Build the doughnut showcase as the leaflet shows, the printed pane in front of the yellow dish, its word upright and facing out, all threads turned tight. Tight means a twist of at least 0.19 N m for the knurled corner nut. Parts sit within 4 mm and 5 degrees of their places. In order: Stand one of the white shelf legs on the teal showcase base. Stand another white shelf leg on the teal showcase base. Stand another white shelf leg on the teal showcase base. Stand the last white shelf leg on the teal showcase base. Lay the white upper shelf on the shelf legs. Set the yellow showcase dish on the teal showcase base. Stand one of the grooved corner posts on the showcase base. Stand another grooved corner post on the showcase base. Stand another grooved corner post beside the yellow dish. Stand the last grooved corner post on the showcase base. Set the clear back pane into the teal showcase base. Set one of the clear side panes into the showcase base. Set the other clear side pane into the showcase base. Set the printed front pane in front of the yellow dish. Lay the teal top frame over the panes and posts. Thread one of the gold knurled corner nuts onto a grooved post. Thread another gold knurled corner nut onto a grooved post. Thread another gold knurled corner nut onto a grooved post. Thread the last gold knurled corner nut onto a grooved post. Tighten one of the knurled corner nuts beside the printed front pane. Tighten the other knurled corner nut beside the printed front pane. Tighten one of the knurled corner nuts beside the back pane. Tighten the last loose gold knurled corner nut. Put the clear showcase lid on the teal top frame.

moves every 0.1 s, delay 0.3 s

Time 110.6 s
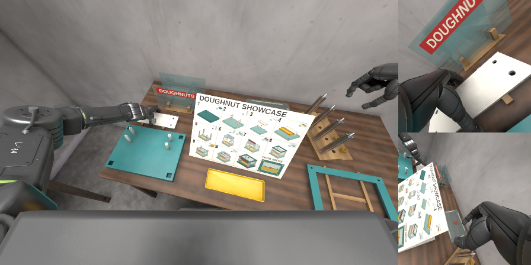C559 R601569317500600500458500591018t512518605i513561606m505536562r492533555l482533550e629552229 L440661371501600504478504403081t513516600i518405601m503405602r489404598l477407581e404572296 E500558

Lm500506500r500506501
Li500504501r500506500l500503502
Lt500495501i500505501m500505500r500505500l500503502
Lt500495500i500501500m500505500r500505500l500504502
Lt500504499i500498500m500505500r500505500l500504502
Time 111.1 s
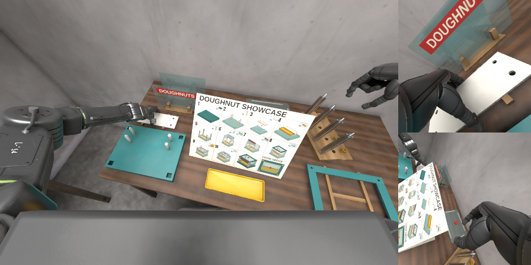C559 R601569317500600500458500591018t512518605i513561606m505536562r492533555l482533550e629552229 L440661371501600504478504403081t513509604i518412605m503413605r490412602l476413586e404572296 E500558

Lt500497501i500504501m500502500r500501500l500504502
Lt500486503i500510502m500503501r500502500
Lt500474503i500514502m500503500r500502500
L499494499t500477503i500511502m500505501
L499485499t500476503i500514501m500509500r500503501l501503501
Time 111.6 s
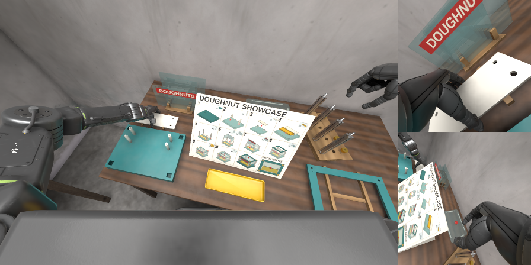C559 R601569317500600500458500591018t512518605i513561606m505536562r492533555l482533550e629552229 L440662371501600504478504403081t513510603i518414605m503418605r490418602l476419589e404573296 E500558

L499471499r500504501
L500455499
L500446491t499476503m500508500r500503500e478465492
L501445478500499500500e473464486
L501451463
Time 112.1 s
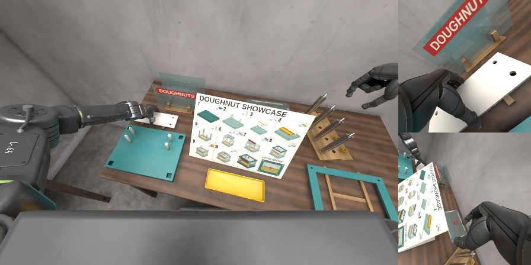C559 R601569317500600500458500591018t512518605i513561606m505536562r492533555l482533550e629552229 L440658371501600504478504402076t513506605i518418606m503418605r489417602l477422591e402570295 E500558

L502459450
L502468442
L502476437
L503486437499500499500
L503499438
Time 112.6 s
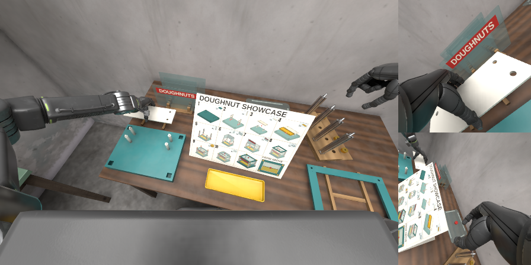C559 R601569317500600500458500591018t512518605i513561606m505536562r492533555l482533550e629552229 L440639364500600505479505402076t513507604i518418605m503418605r489417602l477423591e391558288 E500558

L502511449499499499500e487505477
L501520467
L501521483
hold
hold
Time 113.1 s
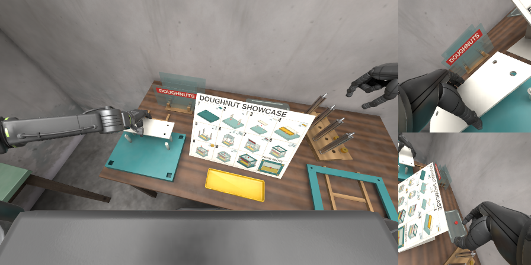C559 R601569318500600500458500591018t512518605i513561606m505536562r492533555l482533550e629552230 L441633338501600505480505402076t513507604i518418605m503418605r489417602l477423591e380557274 E500558

hold
hold
hold
L499500500
L499501500499501501500
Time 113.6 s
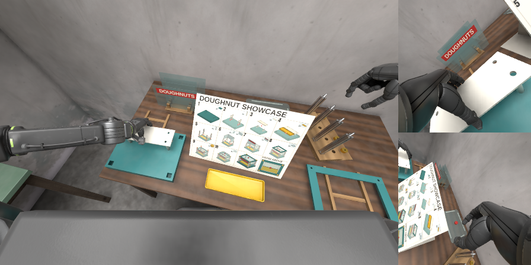C559 R601569318500600500458500591018t512518605i513561606m505536562r492533555l482533550e629552229 L442639334501600504480504402076t513507604i518418605m503418605r489417602l477423591e380560274 E500558

L500501500
L500501500498501502500
L500501500
L500501500
L500502500
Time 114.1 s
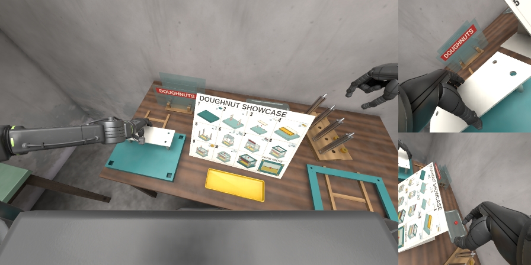C559 R601569318500600500458500591018t512518605i513561606m505536562r492533555l482533550e629552230 L442639334501600503480504402076t513507604i518418605m503418605r489417602l477423591e381560274 E500558

L500503499
L500503499
L500503499
L499504499499500500500
L499504499t499476503i499513501m501508500r501504501
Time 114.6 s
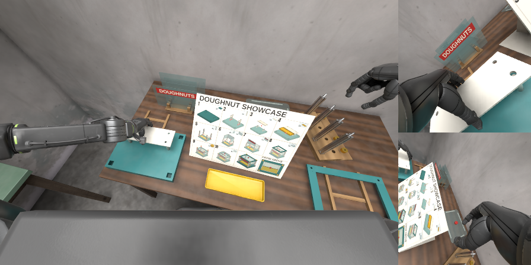C559 R601569318500600500458500591018t512518605i513561606m505536562r492533555l482533550e629552230 L442640335499600502479502402076t513507604i518418605m503418605r489417602l477423591e381560275 E500558

L499505499
L500505499
hold
L500502499r500503500
hold
